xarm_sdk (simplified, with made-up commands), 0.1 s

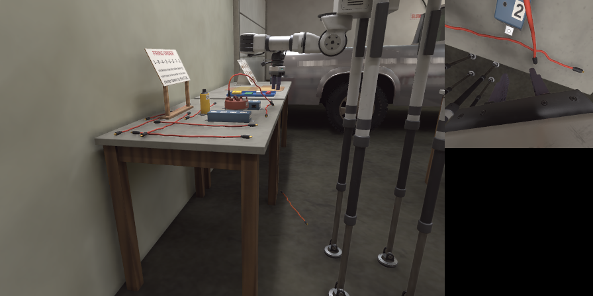R 498 -403 921, 4 4 -100, 55 -83 -1, 44. Base. Camera 354 1305 1102, 26 -92 -31, -96 -26 -3
arm.set_servo_cartesian([498.3, -402.8, 920.8, -179.5, -3.2, 33.4])
arm.set_gripper_position(339)
base.move(0.0, 0.0, 0.0)

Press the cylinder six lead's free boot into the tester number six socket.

arm.set_servo_cartesian([499.8, -442.1, 887.8, -180.0, 3.3, 42.9])
base.move(-0.2, 0.1, 0.0)
